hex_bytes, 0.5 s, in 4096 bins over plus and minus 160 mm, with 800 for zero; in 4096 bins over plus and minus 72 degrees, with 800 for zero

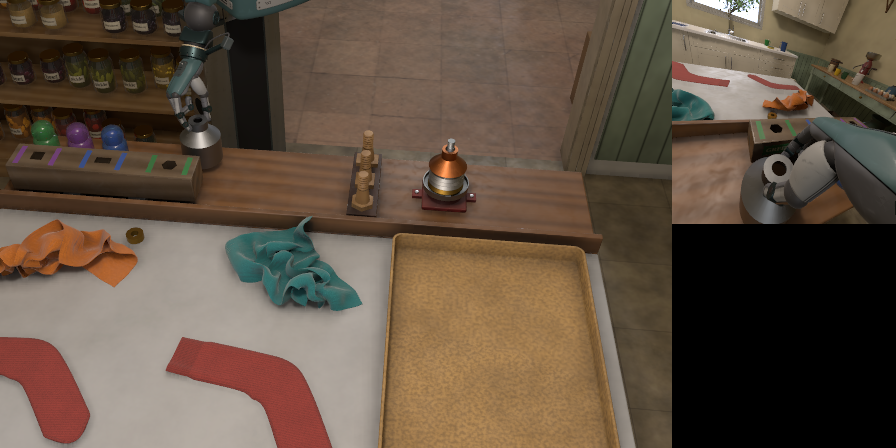R -311 1042 1398, 29 91 -30, -72 0 -69, 22, tips 14 20 124, 15 70 125, 7 44 67. Base. Camera 1163, 0 70 72, 100 0 0

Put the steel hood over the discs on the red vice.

B9C7E83928227FE7B6EBD8008008008008008008018017D5800800800
